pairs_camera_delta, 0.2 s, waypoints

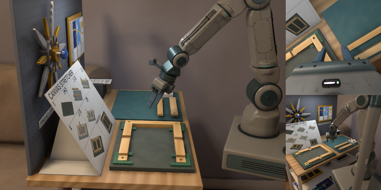R 42 32 1380, -41 80 44, 49 -21 84, 50. Camera 1386, 2 -94 -33

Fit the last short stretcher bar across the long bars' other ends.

position x=+18 y=-15 z=+27 rotation rx=-1.0 ry=+9.2 rz=+2.5
